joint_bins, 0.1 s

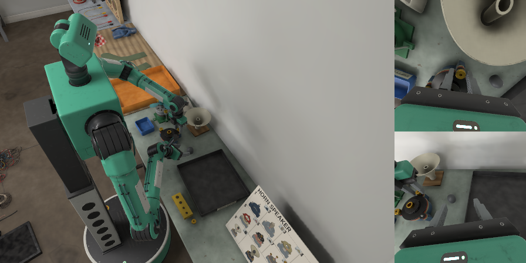R joints -1 28 -55 121 -24 -63 -128, 421 -60 944, 75 20 -64, 26 -97 0, 66. L joints 43 34 -78 96 50 -79 -99, 492 151 872, 0 1 -100, 32 -95 -1, 31. Torso joints 853. Base. Camera 32 -955 2183, 31 59 -75, 88 -47 0

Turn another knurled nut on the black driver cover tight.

128 128 128 128 128 128 128 152 123 127 135 128 126 125 157 73 128 128 128 128
